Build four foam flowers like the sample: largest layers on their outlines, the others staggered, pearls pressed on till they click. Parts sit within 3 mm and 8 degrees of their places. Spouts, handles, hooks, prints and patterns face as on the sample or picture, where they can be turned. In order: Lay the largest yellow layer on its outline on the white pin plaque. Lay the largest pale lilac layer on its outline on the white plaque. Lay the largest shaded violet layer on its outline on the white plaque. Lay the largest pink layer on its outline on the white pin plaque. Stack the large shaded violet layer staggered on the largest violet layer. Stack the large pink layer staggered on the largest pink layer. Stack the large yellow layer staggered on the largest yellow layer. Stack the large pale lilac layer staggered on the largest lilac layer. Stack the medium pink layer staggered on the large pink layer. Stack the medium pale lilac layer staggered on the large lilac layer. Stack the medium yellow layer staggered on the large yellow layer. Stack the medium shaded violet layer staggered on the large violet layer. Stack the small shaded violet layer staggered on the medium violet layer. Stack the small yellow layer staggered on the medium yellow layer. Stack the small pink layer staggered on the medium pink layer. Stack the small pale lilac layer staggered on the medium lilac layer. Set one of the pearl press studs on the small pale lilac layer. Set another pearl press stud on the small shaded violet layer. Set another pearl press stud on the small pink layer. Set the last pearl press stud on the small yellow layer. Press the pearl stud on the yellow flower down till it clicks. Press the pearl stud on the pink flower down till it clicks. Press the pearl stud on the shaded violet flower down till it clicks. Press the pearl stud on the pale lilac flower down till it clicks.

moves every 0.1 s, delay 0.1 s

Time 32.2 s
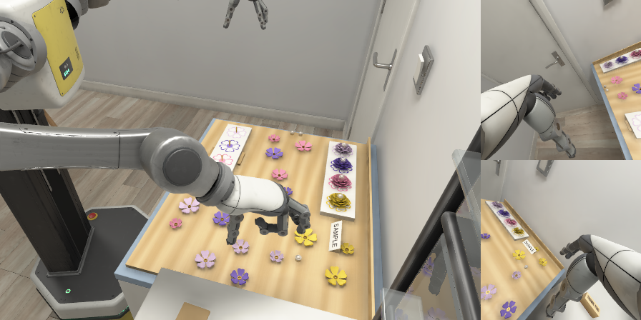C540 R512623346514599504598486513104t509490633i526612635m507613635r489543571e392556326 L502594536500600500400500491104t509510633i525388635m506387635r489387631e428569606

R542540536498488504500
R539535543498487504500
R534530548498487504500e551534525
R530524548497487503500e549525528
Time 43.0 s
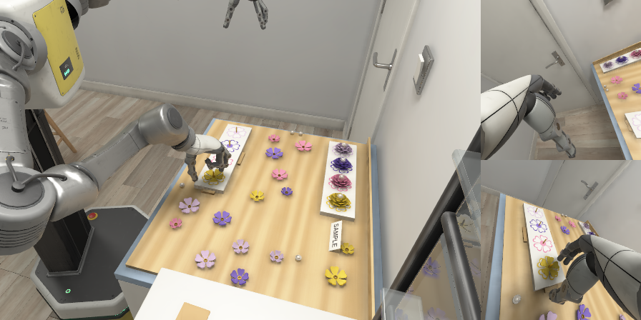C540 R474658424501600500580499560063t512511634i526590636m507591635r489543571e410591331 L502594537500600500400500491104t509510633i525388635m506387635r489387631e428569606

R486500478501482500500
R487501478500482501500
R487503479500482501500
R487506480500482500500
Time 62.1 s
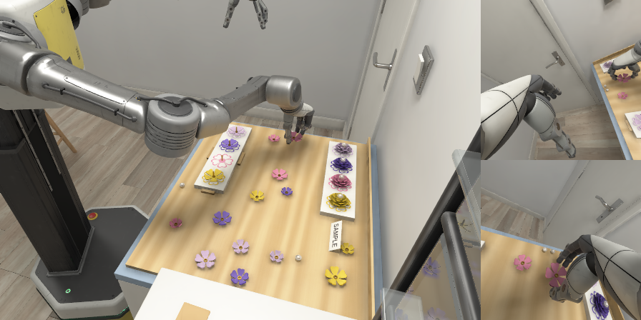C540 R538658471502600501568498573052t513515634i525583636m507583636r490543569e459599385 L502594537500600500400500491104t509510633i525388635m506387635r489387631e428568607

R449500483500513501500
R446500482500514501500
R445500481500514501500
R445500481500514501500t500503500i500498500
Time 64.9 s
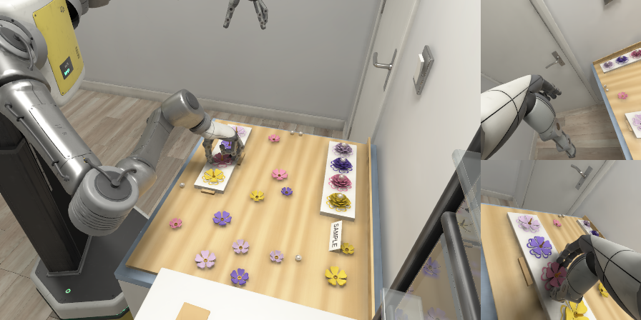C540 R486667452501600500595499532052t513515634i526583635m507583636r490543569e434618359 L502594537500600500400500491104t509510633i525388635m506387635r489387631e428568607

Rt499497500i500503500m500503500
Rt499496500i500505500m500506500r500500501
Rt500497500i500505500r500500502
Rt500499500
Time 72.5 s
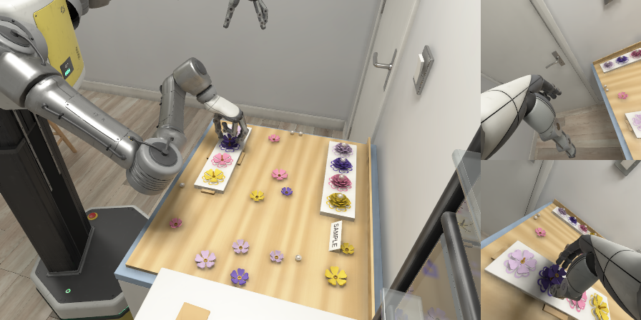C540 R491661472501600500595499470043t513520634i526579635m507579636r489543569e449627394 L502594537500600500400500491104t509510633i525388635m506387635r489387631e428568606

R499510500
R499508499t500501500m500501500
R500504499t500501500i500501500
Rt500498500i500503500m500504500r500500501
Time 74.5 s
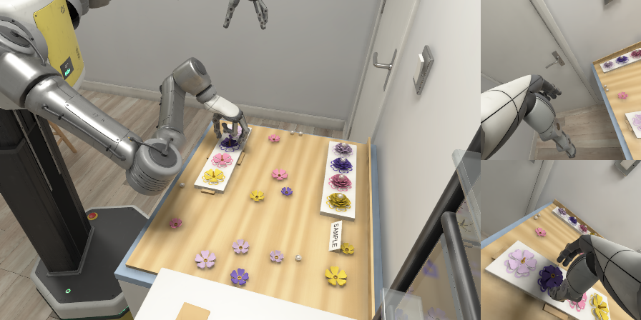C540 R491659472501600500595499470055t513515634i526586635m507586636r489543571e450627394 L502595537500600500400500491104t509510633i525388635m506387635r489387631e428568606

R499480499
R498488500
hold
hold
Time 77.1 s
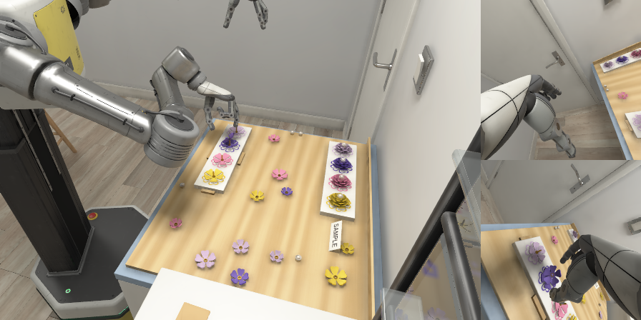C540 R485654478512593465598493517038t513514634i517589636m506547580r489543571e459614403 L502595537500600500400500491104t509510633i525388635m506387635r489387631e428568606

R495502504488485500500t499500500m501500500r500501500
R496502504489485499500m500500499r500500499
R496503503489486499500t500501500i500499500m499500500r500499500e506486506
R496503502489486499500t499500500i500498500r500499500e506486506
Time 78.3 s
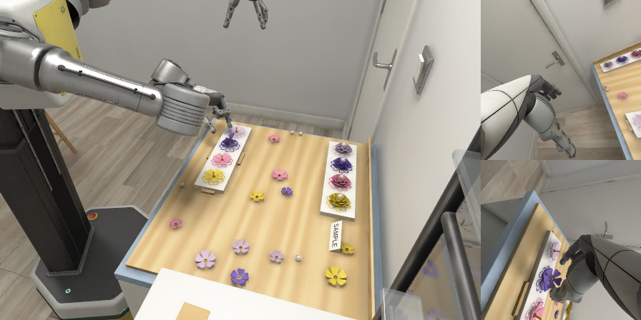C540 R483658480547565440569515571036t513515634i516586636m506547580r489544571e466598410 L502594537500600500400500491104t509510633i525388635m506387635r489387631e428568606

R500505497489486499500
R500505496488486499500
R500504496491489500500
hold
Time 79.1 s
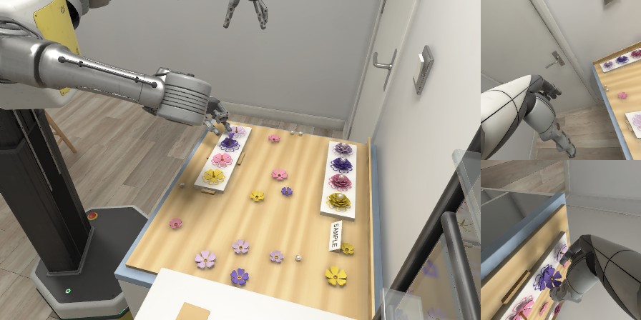C540 R484661479561553442552529581035t513515634i516586636m506547580r489544572e467595411 L502595537500600500400500491104t509510633i525388635m506387635r489387631e428568606

R502503495501497497500e500498494
R504504493e499500494
R505504493500499499500e499501493
R505504493e499501494
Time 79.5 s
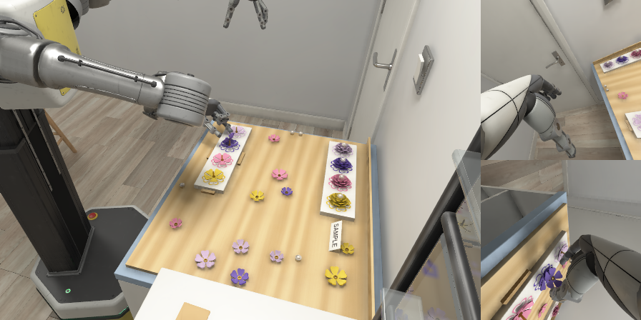C540 R486662478564552444550527582035t513515634i516586636m506547580r489544572e467594409 L502594537500600500400500491104t509510633i525388635m506387635r489387631e428568607

R504504494e500498496
R503503496e500499497
R502501497i500498500
R501501498t501504500i500495500
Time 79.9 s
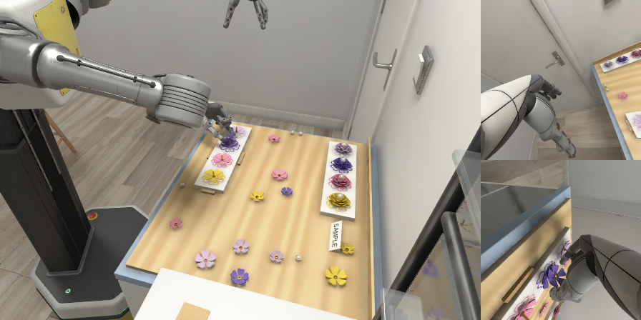C540 R488664476565551444550527582035t513515634i516586636m506547580r489544572e467594408 L502595537500600500400500491104t509510633i525388635m506387635r489387631e428568606

R501500498i500495500
Ri500494500
Rt501503500i500494500
Rt501503500i500494500
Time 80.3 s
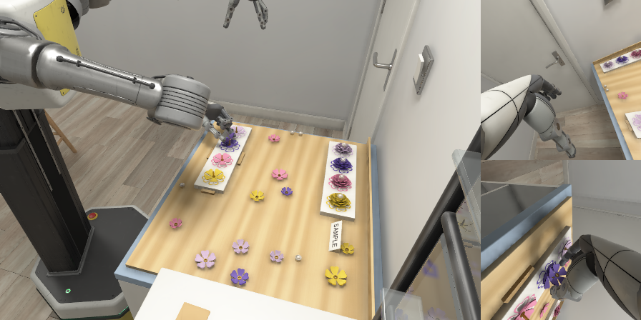C540 R488664476565552444550527582028t513519634i517580636m506547580r489544572e467594407 L502594537500600500400500491104t509510633i525388635m506387635r489387631e428569606

Rt500499500i500499500
Rt500501500i500497499m500500499r500500499
Rt500502500m500500498r500500498
Rt500504499i500496499m500500497r500500497
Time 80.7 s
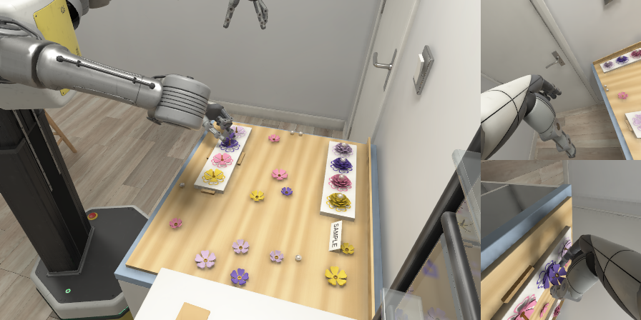C540 R488664476565552444550527582028t513519634i517578636m507547580r489544571e467594407 L502594537500600500400500491104t509510633i525388635m506387635r489387631e428569606

hold
hold
R498498499t500503500m500500499
R498496500
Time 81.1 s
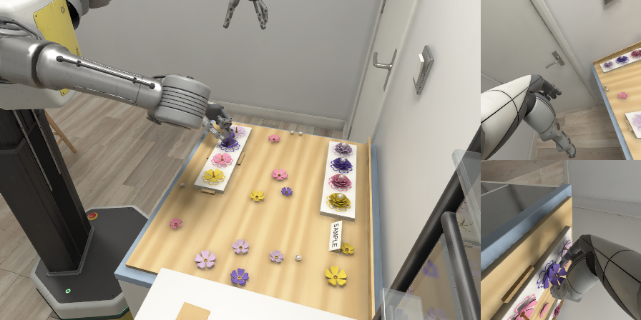C540 R488664476565552444550527582026t514520634i516577635m507547577r489544569e467594407 L502595537500600500400500491104t509510633i525388635m506387635r489387631e428569606

R498494501502501501500
R498494500504501504500
R499493499507502507500
R500493498510503509500
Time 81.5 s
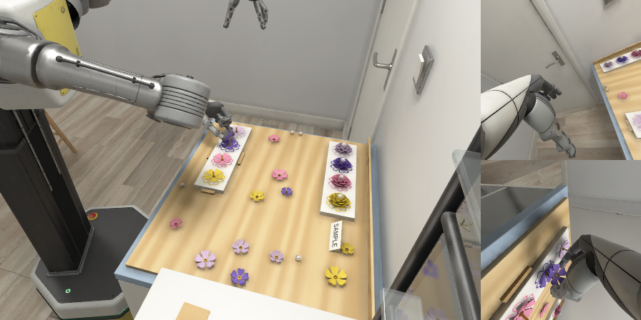C540 R488662476562556445550526583026t514520634i516576635m507547577r489544568e466593404 L502595537500600500400500491104t509510633i525388635m506387635r489387631e428569606

R500493498512503510500
R501493498512503510500
R501493498512503510500
R501494497512503510500e495494478
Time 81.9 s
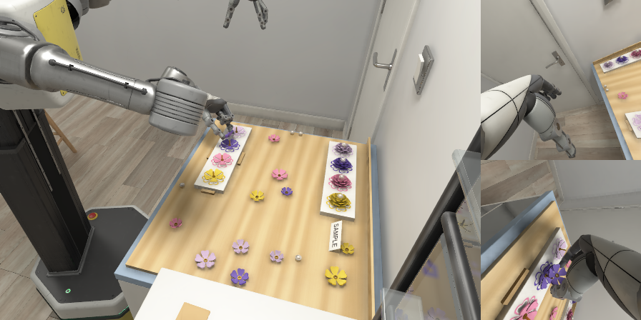C540 R488661476552570452550520584026t514520634i516576635m507547576r489544568e465592397 L502594537500600500400500491104t509510633i525388635m506387635r489387631e428569607

R501495496512503510500
R502495496512503510500
R502497496512503510500
R502497496512503510500
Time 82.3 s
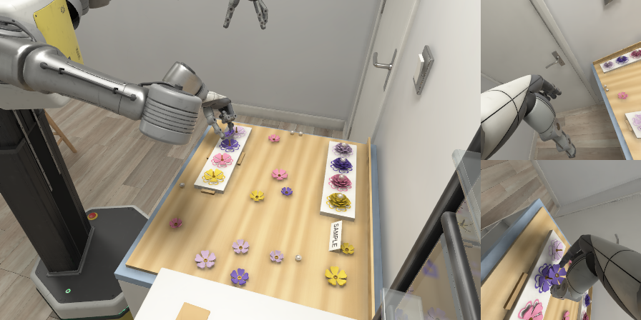C540 R488659476539584462552514584026t514520634i516576635m507547576r489544568e463590388 L502595537500600500400500491104t509510633i525388635m506387635r489387631e428569607

R503497495511503510500
R503498495511503510500
R503498495512503510500
R503499494512503510500
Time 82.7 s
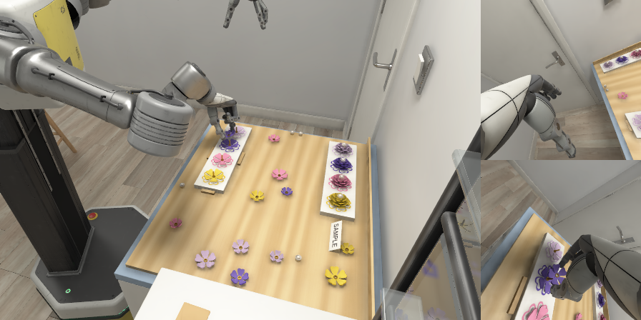C540 R489659475525594475554508584026t514520634i516576635m507547576r489544568e460589379 L502594537500600500400500491104t509510633i525388635m506387635r489387631e428568607

R503500493512503510500
R503501494512503510500
R503501494512503510500e491498484
R503501494511503509500
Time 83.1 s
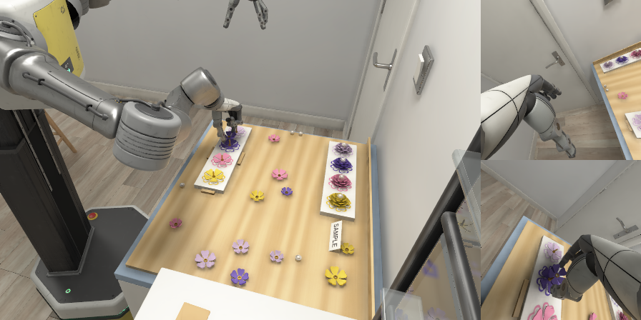C540 R490659473510599491557502582026t514520634i516576635m507547576r489544568e455590371 L502594537500600500400500491104t509510633i525388635m506387635r489387631e428569607

R502501495507502506500
hold
R499499500
hold
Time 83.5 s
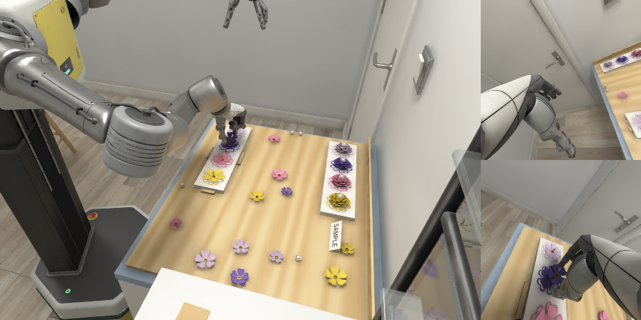C540 R491660472501600501559499581026t514520634i516576635m507547576r489544568e453589367 L502594537500600500400500491104t509510633i525388635m506387635r489387631e428568607

hold
hold
R499500501500497500500
R498502501500495500500
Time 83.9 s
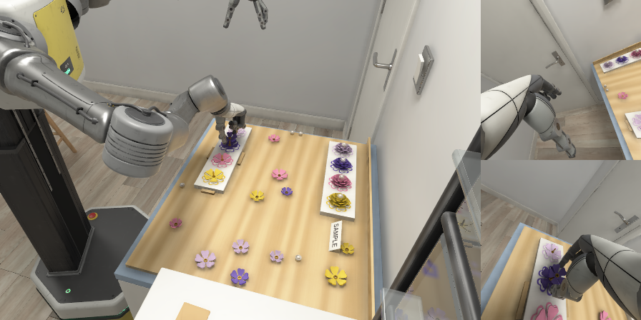C540 R491660472501600501559499581026t514520634i516576635m507547576r489544568e453589367 L502594537500600500400500491104t509510633i525388635m506387635r489387631e428568607

R498504501500496500500
R499506500
R499509500
R499510500t500502500i500498500
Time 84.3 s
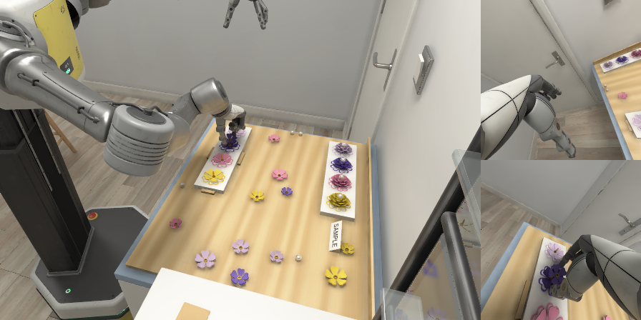C540 R490662472501600501555499583026t514520634i516576635m507547576r489544568e453589368 L502594537500600500400500491104t509510633i525388635m506387635r489387631e428568607

R499507500t500501500i500499500
R499503499t500499500i500501500
hold
Rt500499500i500501500
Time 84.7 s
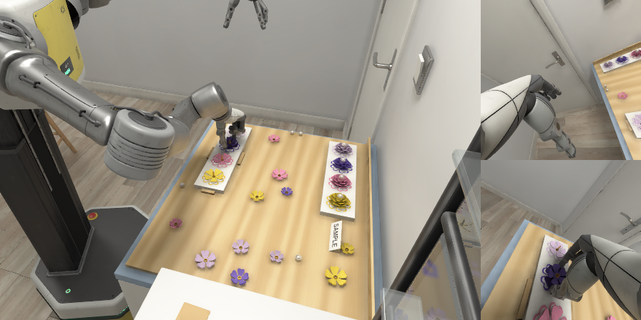C540 R490665472501600501555499583027t513519634i516577635m507547576r489544568e453592368 L502594537500600500400500491104t509510633i525388635m506387635r489387631e428568607

Rt500499500i500502500
Rt500497500i500503500
Rt499494500i500508500m500500501r500500501
Rt499493500i500510500m500500502r500500502
Rt500496500m500500503
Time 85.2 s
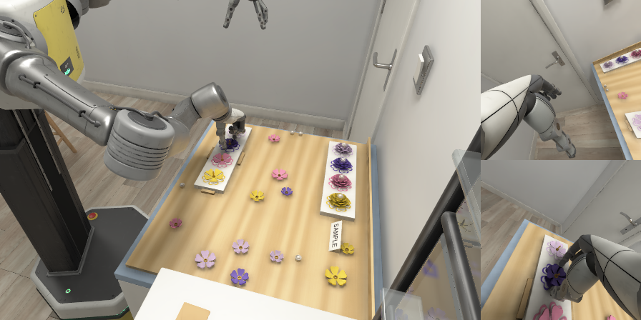C540 R490665472501600501555499583035t513514634i516584635m507547577r489544569e453592368 L502594537500600500400500491104t509510633i525388635m506387635r489387631e428568607

Rr500500502
hold
R499495500i500501500m500500501
R499485500
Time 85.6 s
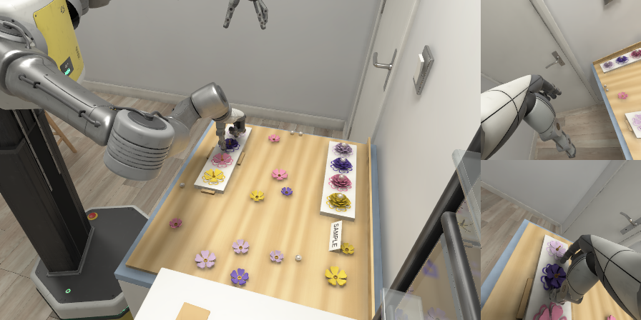C540 R490665472501600501555499583040t512512634i516589635m507547580r489544571e453592368 L502594537500600500400500491104t509510633i525388635m506387635r489387631e428568607

R499477500
R498476500
R498482500
R499490500
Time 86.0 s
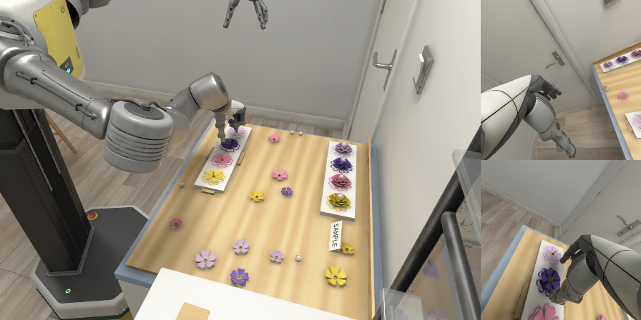C540 R490657472501600501555499583040t512512634i516590635m507547580r489544571e453587367 L502594537500600500400500491104t509510633i525388635m506387635r489387631e428568607

hold
hold
hold
Ri500501500
Rt499496501i502506501m500501510
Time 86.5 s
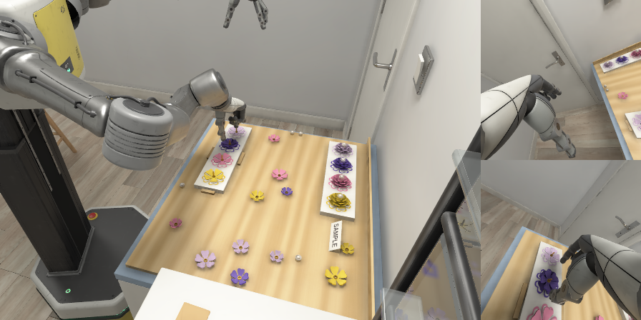C540 R490656472501600501555499583040t512512634i516590635m507547580r489544571e453585367 L502594537500600500400500491104t509510633i525388635m506387635r489387631e428568607

Rt498488501i505514501m499510532
Rt497482499i506518500m499540549
Rt498484498i507515499m501555541
Rm501546520
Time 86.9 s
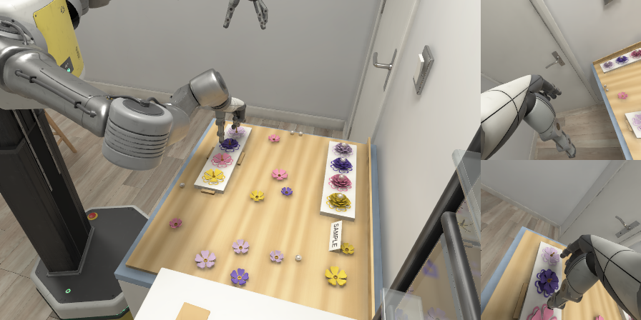C540 R490656472501600501555499583077t510497634i522608636m506572626r489544571e453585367 L502594537500600500400500491104t509510633i525388635m506387635r489387631e428568607

Rm501529503
hold
hold
R506500494500503500500t501506501i500499500m500496500
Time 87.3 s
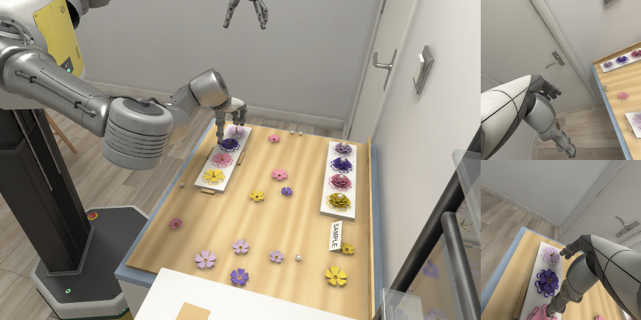C540 R490656472501600501555499583104t509490633i526610636m507612635r489544571e453585367 L502594537500600500400500491104t509510633i525388635m506387635r489387631e428568607

R513500488500506500500t501509501i500496500m500491500
R521500481500510500500t502511500i500494499m500488500
R525501478500512500500t502510500i500495499m500489500
R529501475500514500500t502510500i500496498m500490500
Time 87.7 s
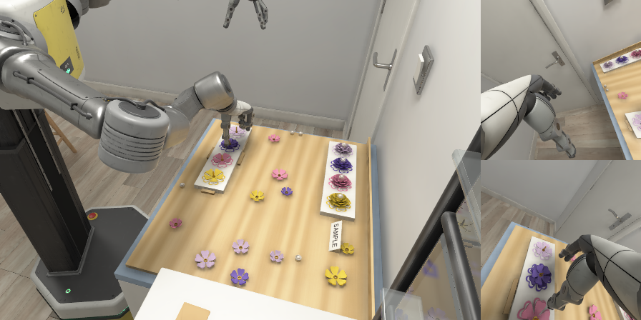C540 R497656467500600501563499577084t511501634i525602637m507601635r489544571e452585365 L502594537500600500400500491104t509510633i525388635m506387635r489387631e428568607

R531501473500515499500t502510500i500495499m500490500e497501496
R532501472500516499500t501504500i500493500m500495500e497501496
R531501472500516500500t501504500i500491500m500495500e499502499
R531502473499515500500t500503500i500495500e499502499
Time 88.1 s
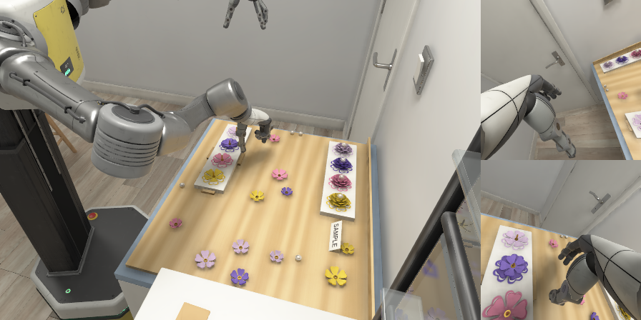C540 R512657454500600501580499560064t512511634i525593636m507590635r489544571e450586362 L502594537500600500400500491104t509510633i525388635m506387635r489387631e428568607

R530503474499515499500i500496500e500504501
R528504476500514499500i500499500
R525506478500513499500t500502500m500499500r500500498
R521511481499512499500t500501500i501498500m501500500r500499500
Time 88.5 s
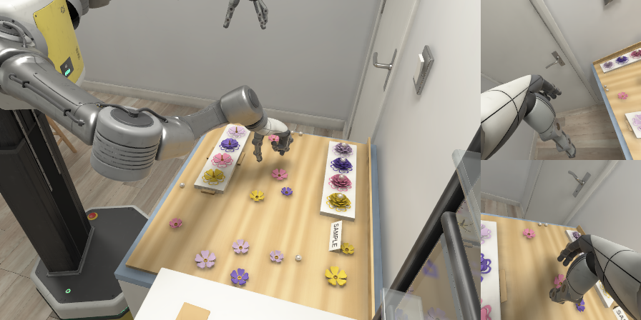C540 R522659445500600501589499545059t513514634i525590636m507588635r489544571e450587362 L502594537500600500400500491104t509510633i525388635m506387635r489387631e428568607

R517515485499511500500t500502500i500499500m500499500r500500499
R511515491500509500500t500499500i500498500m500501500r500500501
R505513495500507499500t500499500
R500509499500504499500
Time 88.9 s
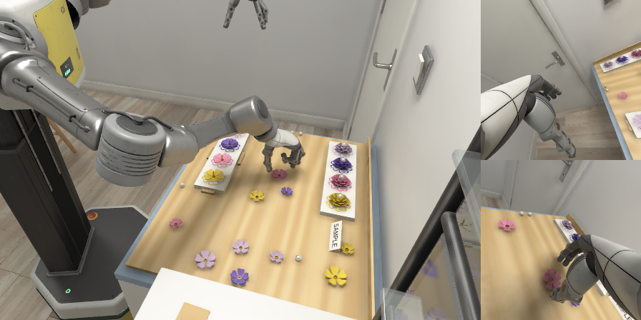C540 R529665440500600500595500530058t513514634i525588636m507588635r489543571e450593364 L502595537500600500400500491104t509510633i525388635m506387635r489387631e428568607

hold
hold
Rm500499500
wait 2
R499502499
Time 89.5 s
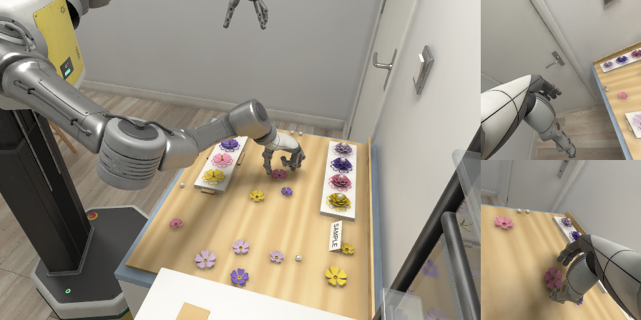C540 R529666440501600500596499529057t513514634i525588636m507587635r489543571e450594364 L502594537500600500400500491104t509510633i525388635m506387635r489387631e428568607

R499506499
R499510499
R498511500t500502500i500498500m500498500
R498508500t501505500i500495500m500495500
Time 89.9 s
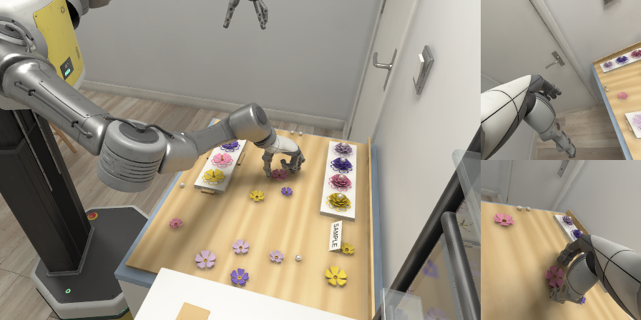C540 R529670439501600500596499529057t513514634i525588636m507587635r489543571e450595364 L502594537500600500400500491104t509510633i525388635m506387635r489387631e428568607

R499504500m500495500
Rt501504500i500495500m500495500
R499501500t501504500i500495500m500495500
Ri500495500m500495500 L499499500
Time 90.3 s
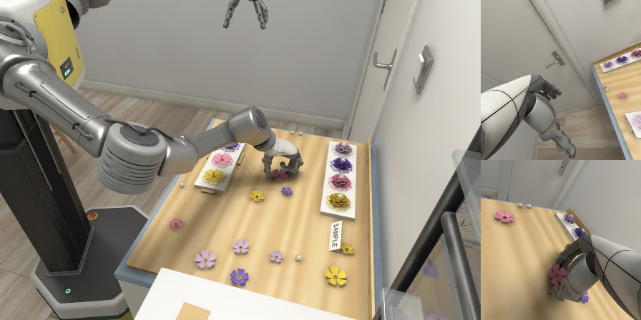C540 R529671439501600500596499529047t513518634i525581636m507580635r489543571e449597365 L502594537500600500400500491104t509510633i525388635m506387635r489387631e428568607

Rt501504500i500494500m500495500
Rt500501500i500494500m500499500
Rt500503500i500499500
R498499500m500500499r500500499
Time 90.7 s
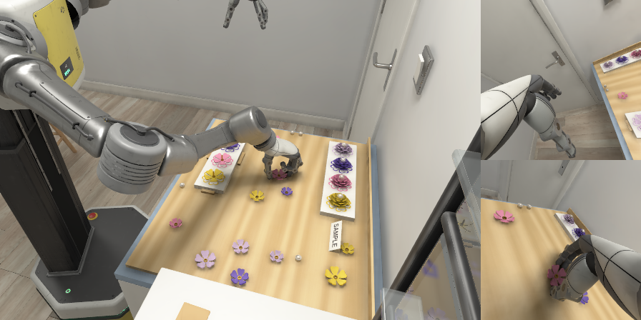C540 R529671439501600500596499529045t513517634i526577636m507578636r489543571e450597365 L502594537500600500400500491104t509510633i525388635m506387635r489387631e428568606

R498492500500501500500r500500498
R496482501500502500500m500499500e503487499
R488473503500506500500
R478470506500510500500
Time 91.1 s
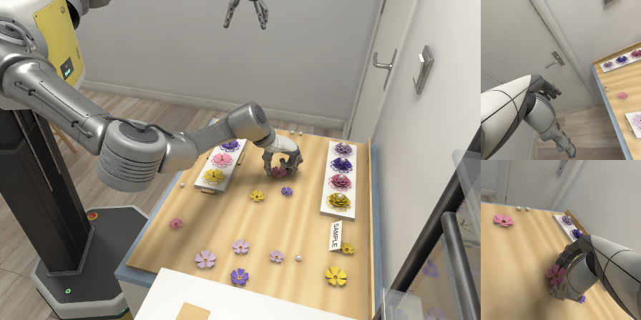C540 R528667440501600500596499527044t513518634i526578636m507579635r489543570e450595364 L502594537500600500400500491104t509510633i525388635m506387635r489387631e428568606

R469476509500513500500
R462485511499514500500
R457493513499515500500
R454497514500515501500e502511507
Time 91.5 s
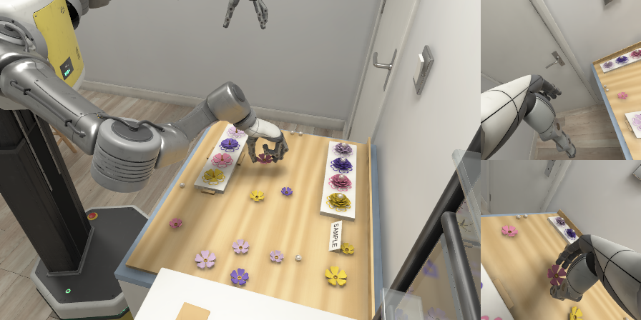C540 R513658444502600500600498506044t513518634i526578636m507578636r489543569e448594362 L502594537500600500400500491104t509510633i525388635m506387635r489387631e428568607

R453499514500515501500r500500499e504512511
R453500514499515501500e505515513
R455501513499515501500e506517516
R459501512500513501500e505518517
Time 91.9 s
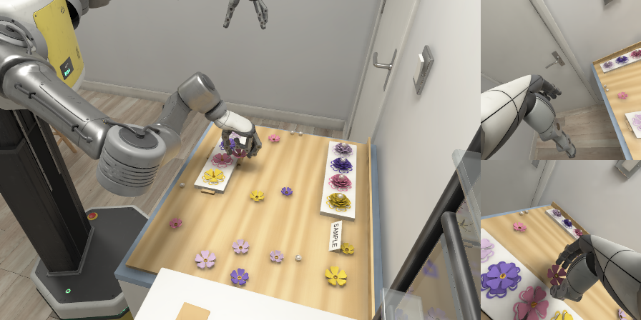C540 R497658449501600500599499487044t513518634i526578636m507578636r489543569e449598365 L502594537500600500400500491104t509510633i525388635m506387635r489387631e428568606

R469503509500510500500e504515515
R479505506499508501500t500503499i500497499m500498499
R489504503m500498500
Rt500503500
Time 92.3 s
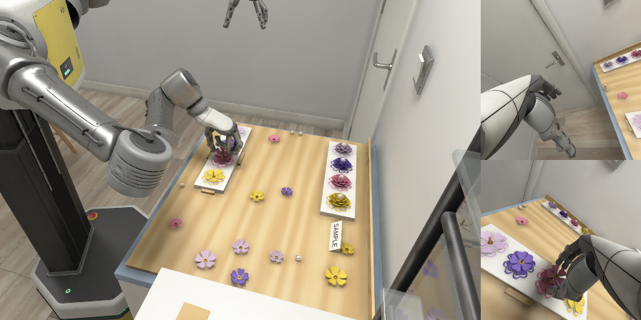C540 R486660452501600500596499474043t513519634i526577635m507578635r489543568e450604370 L502594537500600500400500491104t509510633i525388635m506387635r489387631e428568606

Ri500499500
R499499500
hold
hold
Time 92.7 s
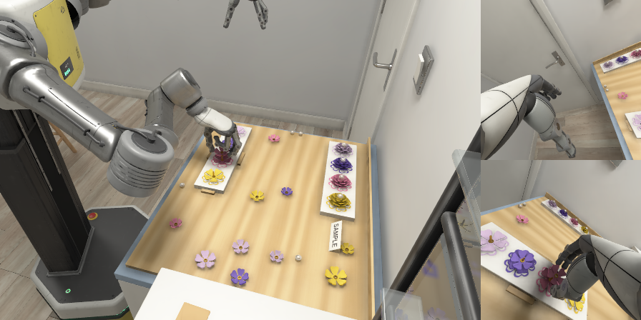C540 R486660452500600500596499473042t513519634i526577635m507577636r489543568e451605371 L502594537500600500400500491104t509510633i525388635m506387635r489387631e428568606

hold
R499499501
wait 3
R499501499
R499503499
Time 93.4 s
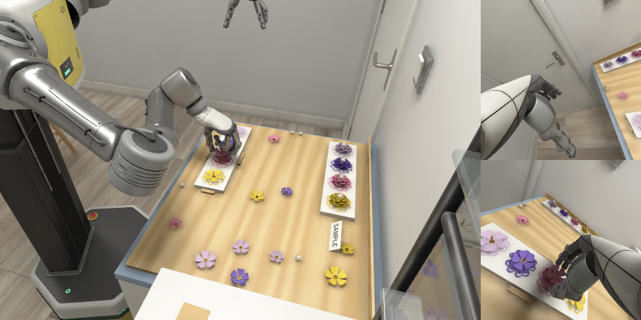C540 R486660453500600500596500473042t513519634i526577635m507577636r489543568e451605371 L502594537500600500400500491104t509510633i525388635m506387635r489387631e428568606

R499504500
R499505500
R499508500
R499510500t500502500
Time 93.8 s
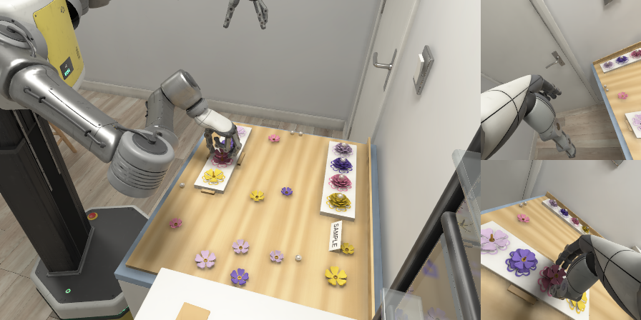C540 R486662453500600499596500473042t513519634i526577635m507577636r489543568e450606371 L502594537500600500400500491104t509510633i525388635m506387635r489387631e428568606

R499508500t500501500i500499500
Rt500499500i500501500m500501500
hold
Rt500499500i500502500m500502500
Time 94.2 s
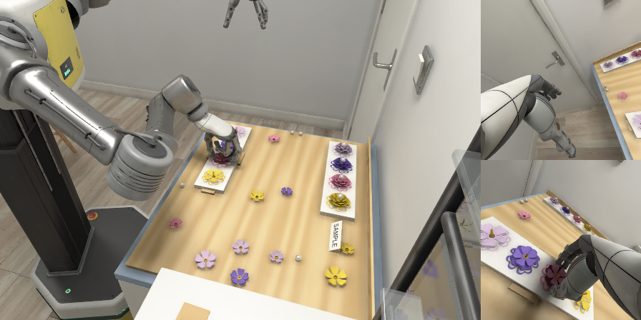C540 R486665453500600499596500473043t513518634i526578636m507578636r489543568e450608371 L502594537500600500400500491104t509510633i525388635m506387635r489387631e428568606

Rt500499500
Rt499497500i500503500m500503500
Rt499495500i500507500m500508500r500500501
Rt499497500m500507500r500500502
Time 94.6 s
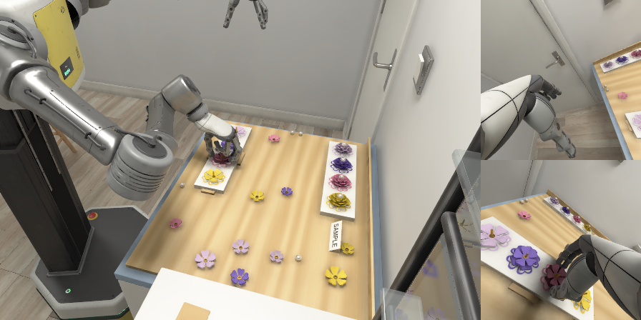C540 R486665453500600500596500473049t513516634i526581636m507581636r489543569e450608371 L502594537500600500400500491104t509510633i525388635m506387635r489387631e428568606

Rt500499500r500500502
Rt500501500
R500495498r500500501
R502487495m500499500
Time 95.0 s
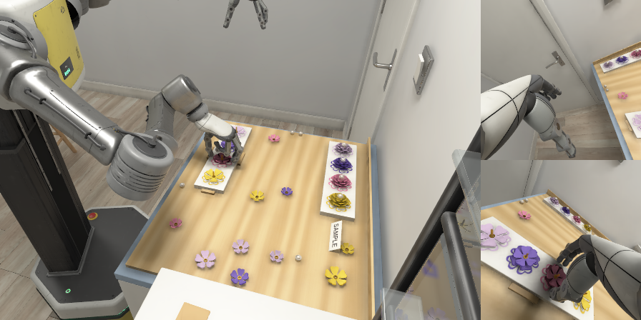C540 R486665453500600500596500473056t513514634i526586636m507587636r489543570e450608371 L502594537500600500400500491104t509510633i525388635m506387635r489387631e428568606

R507481488500501499500
R515484477e495481481
R521489468500501500500t500499500i500502500m500502500e491479475
R524494463e488481474
